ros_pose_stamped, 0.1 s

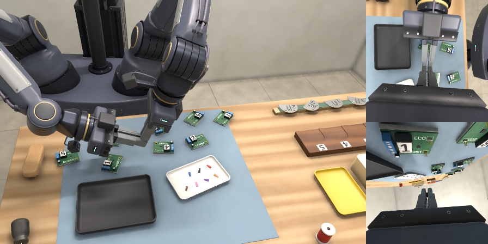R 460 203 79, -10 92 -38, -99 -8 7, 4. L 461 214 101, -3 -38 -93, -99 -8 7, 3. Camera 1014 278 636, -75 3 -67, 1 100 4
right_pose: {position: {x: 0.4600, y: 0.2028, z: 0.0788}, orientation: {x: -0.597, y: 0.578, z: 0.428, w: 0.356}}
right_gripper: {position: 0.0044}
left_pose: {position: {x: 0.4607, y: 0.2140, z: 0.1011}, orientation: {x: 0.724, y: -0.662, z: 0.117, w: 0.152}}
left_gripper: {position: 0.0032}

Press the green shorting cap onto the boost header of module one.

right_pose: {position: {x: 0.4602, y: 0.2030, z: 0.0789}, orientation: {x: -0.596, y: 0.579, z: 0.428, w: 0.356}}
right_gripper: {position: 0.0194}
left_pose: {position: {x: 0.4605, y: 0.2139, z: 0.1012}, orientation: {x: 0.724, y: -0.663, z: 0.117, w: 0.152}}
left_gripper: {position: 0.0004}
